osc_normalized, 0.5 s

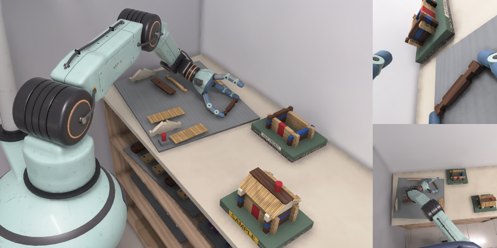R 606 158 52, 42 -85 -33, -14 30 -94, 124, tips 0 -70 147, 61 34 147, -61 34 147. Base. Camera -150 -672 828, 44 65 -63, 83 -56 0

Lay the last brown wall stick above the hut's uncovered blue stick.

[-0.001, 0.001, -0.016, 0.000, 0.000, 0.000, -0.58, 0.000, -0.009, 0.001, -0.007, -0.008, -0.001, 0.008, -0.008, -0.001, 0.000, 0.000, 0.000]
